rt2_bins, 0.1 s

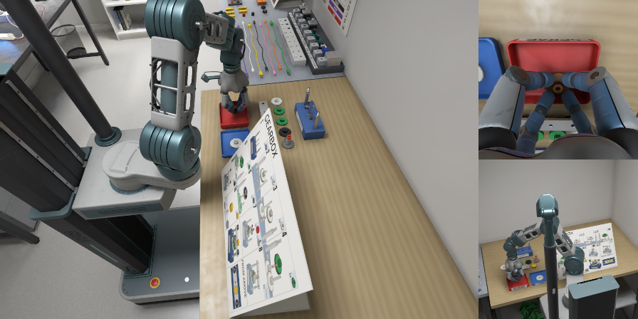R 388 288 901, 0 0 -100, 70 71 0, 23, tips 0 -21 158, 21 0 158, 0 20 158, -21 0 158. Base. Camera 372 -467 1553, 1 61 -80, 99 -9 -5

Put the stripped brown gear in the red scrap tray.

0 128 128 122 128 128 128 243 128 128 128 128 128 128 128 128 128 128 128 128 128 128 128
